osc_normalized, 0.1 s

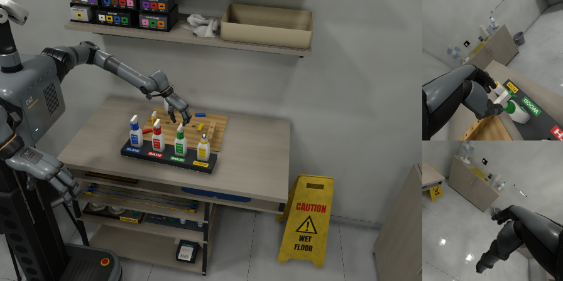R 391 -409 1389, 0 0 -100, 100 0 0, 96, tips 17 -13 122, 29 106 123, 6 107 125, -18 107 121. L 515 410 1063, 9 0 -100, -95 29 -9, 40, tips 18 -18 124, 26 -75 124, 6 -74 125, -13 -41 63. Base. Camera 859 -987 2051, -11 79 -61, 99 16 4

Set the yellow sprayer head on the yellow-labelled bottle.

[0.000, 0.000, 0.000, 0.000, 0.000, 0.000, -1.00, 0.000, 0.000, 0.000, 0.000, 0.000, 0.000, 0.000, 0.000, 0.000, 0.000, 0.000, 0.000, -0.067, 0.026, 0.074, 0.000, 0.008, 0.107, 0.19, 0.000, 0.000, 0.000, 0.000, 0.000, 0.000, 0.000, 0.000, 0.000, 0.000, 0.003, 0.006, 0.000, 0.000, 0.000]
